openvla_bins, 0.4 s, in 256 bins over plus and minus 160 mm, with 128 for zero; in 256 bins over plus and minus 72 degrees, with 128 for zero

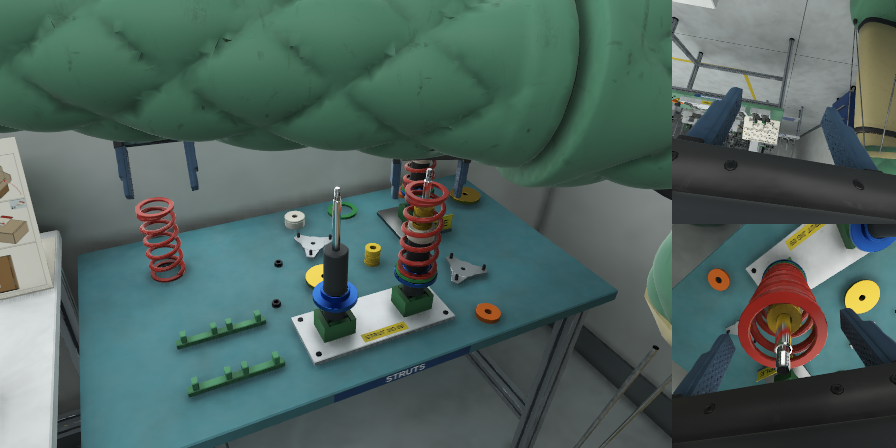R 167 -61 911, -1 83 55, -100 2 -6, 106. L -254 -56 722, 21 96 -17, 95 -16 26, 80. Camera 744, 2 -83 -55

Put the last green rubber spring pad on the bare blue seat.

129 105 113 128 128 128 245 138 126 148 128 119 122 246
